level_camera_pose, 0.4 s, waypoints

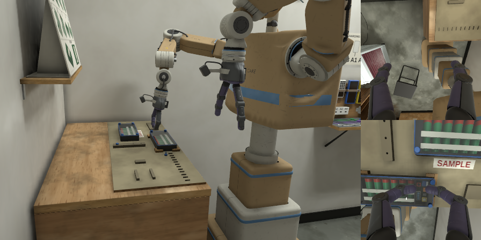R -103 358 1222, -16 99 -5, -27 0 96, 17, tips 0 -17 130, 0 16 131. L 137 180 751, 0 100 0, -26 0 96, 126, tips 0 75 146, 0 -74 147. Base. Camera 413, 1 25 97, 100 -4 0
R474590555484599495473500596017t500500500i500500500 L534545438500600500474500596126t500500500i500500500 B500500500

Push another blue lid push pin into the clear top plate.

R443590527483598495473500596017t500499500 L534545437500600500474500596126
